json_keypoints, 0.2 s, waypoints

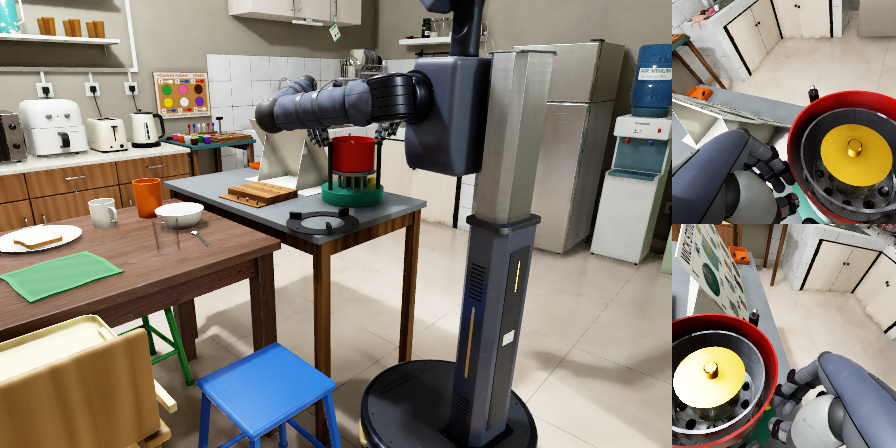R 497 -129 1020, 3 32 -95, 88 -45 -12, 7, tips 15 36 124, 24 58 126, 6 58 125, -10 41 66, -21 39 60. L 593 38 1020, -25 -19 -95, -84 53 12, 7, tips 15 -36 124, 21 -58 125, 4 -58 125, -12 -59 122, -27 -60 109. Base. Camera -717 941 1248, 77 -55 -32, -58 -81 0
{"right": {"points": [493.2, -166.9, 1133.9, 485.4, -122.4, 1021.9, 509.4, -134.8, 1018.6], "thumb": [14.8, 35.6, 124.0], "index": [24.4, 57.6, 125.7], "middle": [6.3, 58.0, 125.3], "ring": [-9.8, 40.5, 66.0], "little": [-21.3, 38.6, 59.8]}, "left": {"points": [623.3, 60.7, 1134.1, 582.0, 45.2, 1021.7, 604.5, 31.0, 1018.6], "thumb": [14.8, -35.9, 124.2], "index": [20.9, -57.8, 125.2], "middle": [4.0, -57.5, 125.2], "ring": [-12.2, -58.5, 121.7], "little": [-27.4, -60.3, 109.1]}, "base": [0.0, 0.0, 0.000]}

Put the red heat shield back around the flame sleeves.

{"right": {"points": [493.4, -163.6, 1127.5, 484.8, -117.5, 1016.0, 511.4, -130.9, 1012.5], "thumb": [15.5, 35.5, 124.7], "index": [26.4, 63.7, 127.7], "middle": [6.3, 58.1, 125.3], "ring": [-9.9, 40.2, 66.7], "little": [-21.2, 38.6, 59.9]}, "left": {"points": [619.4, 54.9, 1125.8, 576.8, 39.2, 1013.8, 600.4, 23.9, 1010.5], "thumb": [15.0, -35.4, 124.9], "index": [23.0, -61.3, 125.9], "middle": [4.1, -57.9, 125.1], "ring": [-12.2, -59.4, 121.6], "little": [-27.3, -60.2, 109.1]}, "base": [0.1, 0.0, 0.000]}
